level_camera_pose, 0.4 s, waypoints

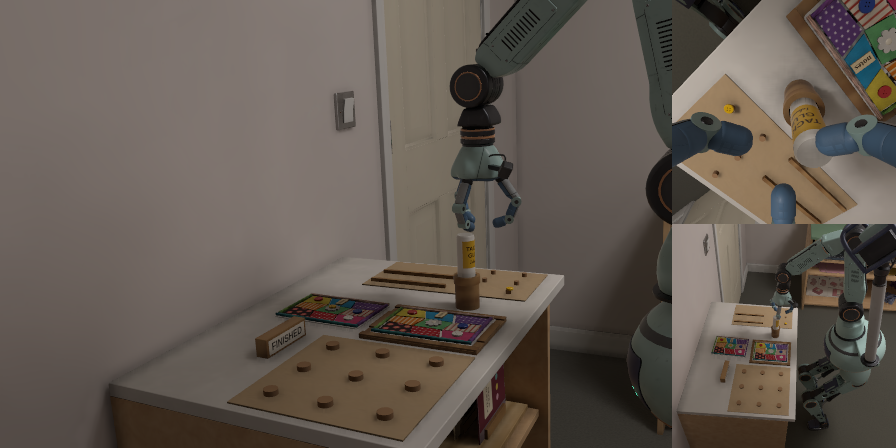R 236 305 1255, -1 100 0, -98 -1 19, 46, tips 0 -31 132, 27 16 132, -27 15 132. Base. Camera 1253, -2 22 98, 100 7 0
R559576564499600500402499519046t500500500i500500500m500500500 B500500500

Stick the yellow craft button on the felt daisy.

R575603576500600500401500515046t500499500i501500500m500501500
